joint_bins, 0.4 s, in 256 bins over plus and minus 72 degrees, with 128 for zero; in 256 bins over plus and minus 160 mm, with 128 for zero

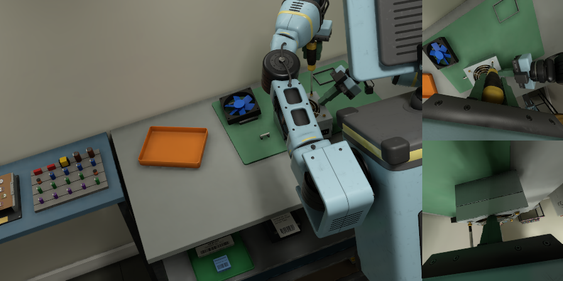R joints 82 24 -63 83 96 -58 -47, 552 21 113, 3 80 -60, -100 3 0, 0. L joints 126 2 -92 46 -79 98 8, 612 36 268, 0 -1 -100, -60 -80 1, 31. Torso joints 440. Base. Camera -572 575 1235, 69 -10 -71, -26 -96 -13

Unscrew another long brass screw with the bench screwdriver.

128 128 128 128 128 128 128 1 130 129 123 129 133 125 211 0 129 128 128 128
